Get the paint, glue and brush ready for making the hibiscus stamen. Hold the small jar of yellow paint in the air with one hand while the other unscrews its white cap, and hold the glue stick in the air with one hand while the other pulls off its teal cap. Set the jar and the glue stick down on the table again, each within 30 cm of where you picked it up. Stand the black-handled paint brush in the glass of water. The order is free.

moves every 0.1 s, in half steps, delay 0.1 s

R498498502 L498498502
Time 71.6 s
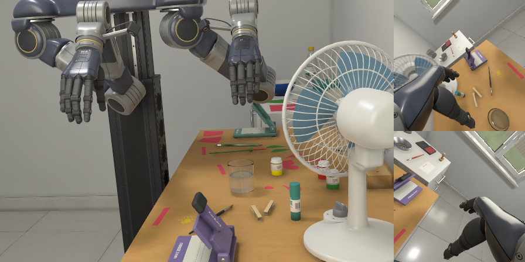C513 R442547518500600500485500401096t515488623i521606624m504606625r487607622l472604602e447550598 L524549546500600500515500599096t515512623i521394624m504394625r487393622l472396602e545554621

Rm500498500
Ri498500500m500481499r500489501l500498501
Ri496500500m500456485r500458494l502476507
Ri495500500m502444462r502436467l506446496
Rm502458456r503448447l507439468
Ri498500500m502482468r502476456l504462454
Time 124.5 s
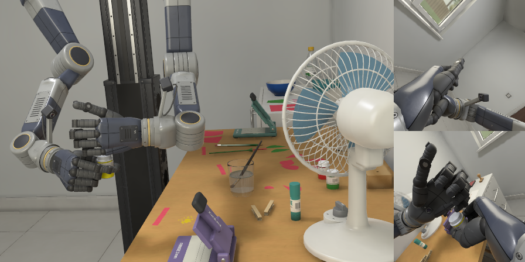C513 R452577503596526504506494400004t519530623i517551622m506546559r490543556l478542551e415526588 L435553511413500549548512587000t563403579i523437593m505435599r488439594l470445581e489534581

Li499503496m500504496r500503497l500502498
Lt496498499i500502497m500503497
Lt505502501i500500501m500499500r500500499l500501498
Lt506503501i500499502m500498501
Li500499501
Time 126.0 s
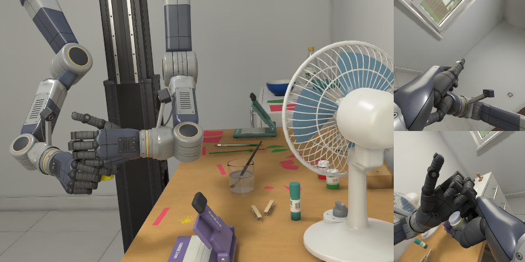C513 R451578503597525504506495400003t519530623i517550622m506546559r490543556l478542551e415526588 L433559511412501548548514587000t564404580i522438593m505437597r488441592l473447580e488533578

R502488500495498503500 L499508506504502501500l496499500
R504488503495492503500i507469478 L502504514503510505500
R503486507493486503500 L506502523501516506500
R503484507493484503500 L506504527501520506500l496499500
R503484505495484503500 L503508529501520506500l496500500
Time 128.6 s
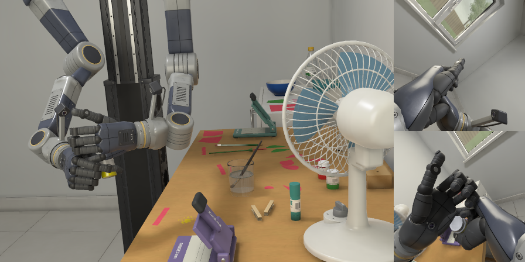C513 R453577502595524481482494402005t508527622i519547620m506546559r490543556l478542551e422526599 L429557511402500521520509597000t564404580i522438593m505437597r488441592l477453576e489536598

R493486505493548503500t514544480i505474482 L520510463498456500500l487488505
R493484507493550503500 L521512459494454501500l485486506
R495484507491552503500 L521512459492456501500l486484506
R503480509491546505500 L508516475493466503500l490487504
R502488502495530505500t508542480i506471479 L501512492497480504500l496492501
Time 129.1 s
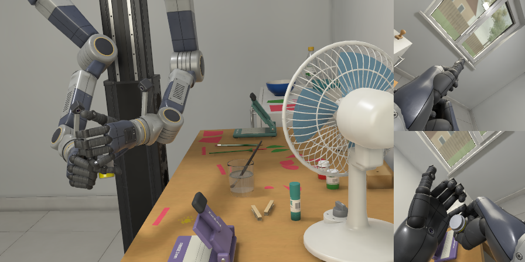C513 R451577501586523454454493412005t511528622i518549621m506546560r490543556l478542551e431520605 L432558503401503484485509598000t564404580i522438593m505437597r488441592l470443581e493535607

R502492502497514504500 Ll496497501
L498506502
R500494500 Ll496501500
Ll497503499
Ll504508498
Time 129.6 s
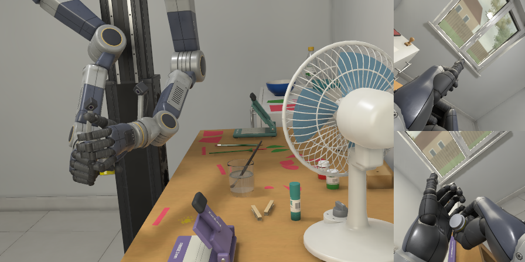C513 R451576500578524442442491419005t511528622i518548621m506546560r490543556l478542551e437516606 L432559500403502476476510597000t564404580i522438593m505437597r488441592l467436583e493535607

Rt506542480 Lt507509506i500498509m500499503r500500501
Lt512536523i499487526m500491513r500496509l503506501
R500496500500498500500 Lt496567539i499468531m500476523r500482523l501496515
Lt459588538i499463520m500465522r500463527l500476524
Lt445574522i500471505m499467514r500458518l499460517
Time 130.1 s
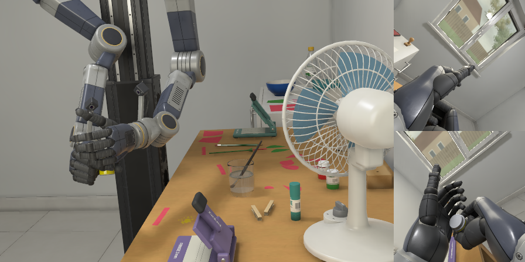C513 R451575501578523441442491419005t510528622i518548621m506546560r490543556l478542551e437516606 L432559500403502476476510597000t575436602i522424619m505427611r488436604l473440587e493535607

Rt506542480i506470478 Lt457543506r500473506l499465505
Lt480521497i500495499m500491501l500482497
Lt490508498r500496500l500494497
Lm500499500l500497498
hold
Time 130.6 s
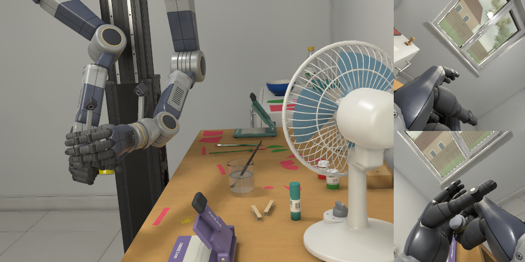C513 R451575500578523442442491419005t509528622i518548621m506546560r490543556l478542551e437516606 L432560501403502476476510597096t519511624i521395624m504394625r488396622l472398604e493535607

L495498505499498496500
L495498505499498492500
L493498505499498492500
L493500505499498492500
L495498505
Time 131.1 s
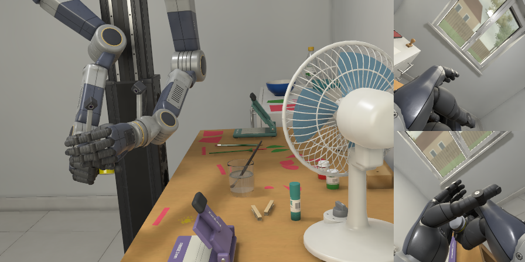C513 R451575500578523442442491419005t509528622i518548621m506546560r490543556l478542551e437516606 L432560501403507475476511596096t515512623i521395624m504394625r488394622l472399604e494535608

hold
hold
hold
Rt506542481
hold
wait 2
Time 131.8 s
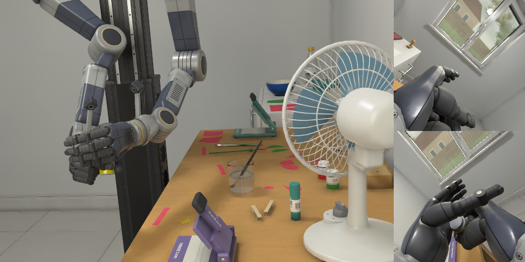C513 R451575500578523442443491419005t509527622i518548621m506546560r490543556l478542551e437516606 L432560501404509475476512596096t515512623i521395624m504394625r488394622l472399604e494535609

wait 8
Rt505542481
hold
hold
hold
hold
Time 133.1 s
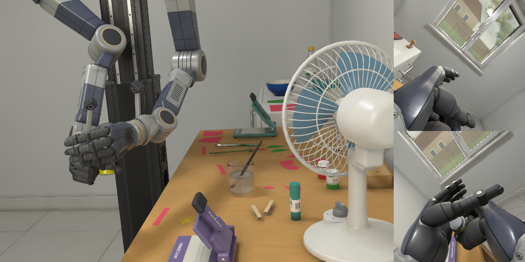C513 R451575500578524442443491419005t507527622i518548621m506546560r490543556l478542551e437516606 L432560501404509475476512596096t515512623i521395624m504394625r488394622l472399604e494535609

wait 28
Lt509493501
Lt523479500
Lt522468501
Lt517472498
Lt512482497
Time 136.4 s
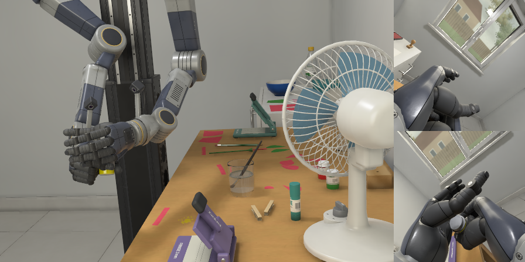C513 R451575500578524442443491419005t507527622i518548621m506546560r490543556l478542551e437516606 L432560501404508475476512596079t537488624i521395624m504394625r488394622l472399604e494535609

Lt511492497
Lt511497497
Lt510499497
Lt511499496
Lt511499495
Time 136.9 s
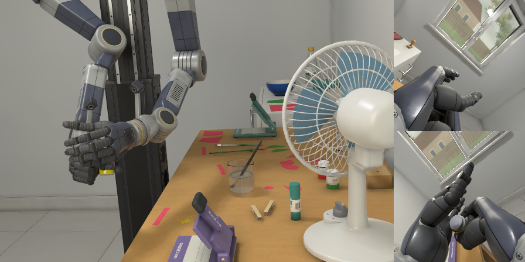C513 R451575500578524442443491419005t507527622i518548621m506546560r490543556l478542551e437516606 L432560501404508475476512596066t554476619i521395624m504394625r488394622l472399604e494535609

Lt511499495
Lt511498495
R502500502502500500500 Lt510498495
R502500502512502500500t505542481i506470477 L498500502502498500500t510498494
R501502504522504500500 L500500500506498501500t510498493
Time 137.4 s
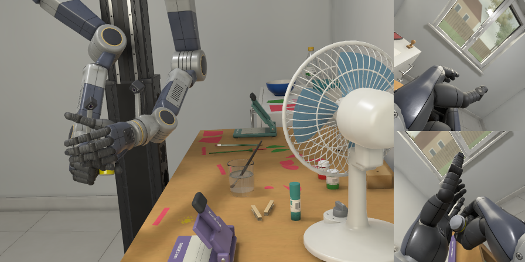C513 R451576500578525443443493418005t507527622i518548621m506546560r490543556l478542551e437516606 L432560501404508474476512596064t571473612i521395624m504394625r488394622l472399604e494535609

R499502504529504499500 L500500500508498501500t510498493
R501502504531504499500 L500500500510498504500t509497493
R499502504531506499500 L498500500510498504500t509497492
R497500504528506501500 L498502500508498501500t510496491
R498498502518504501500t511541482 Lt512494487
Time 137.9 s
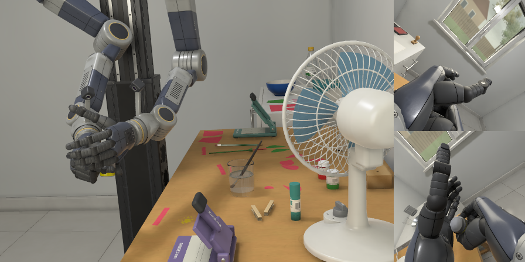C513 R451577502576538448439515422004t503528621i519547621m506546560r490543556l478542551e441513611 L432561501404508474474504597060t586469600i521395624m504394625r488394622l471396602e494535610

Lt512493484
Lt511493484
hold
hold
L501500504498498502500
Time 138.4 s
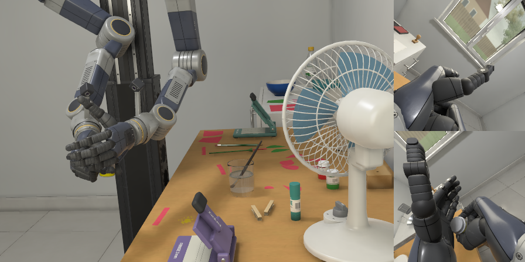C513 R451577502576541449439519423004t503528621i519547621m506546560r490543556l478542551e443511611 L432561500404509474474503597051t603460580i521395624m504394625r488394622l471396602e494535610

L503502507495498503500
Rt512541482i506471478 L503506507493498503500
R500498502t511536487i504476484 L503504505493498503500
Rt510529491i503481488
L500500502
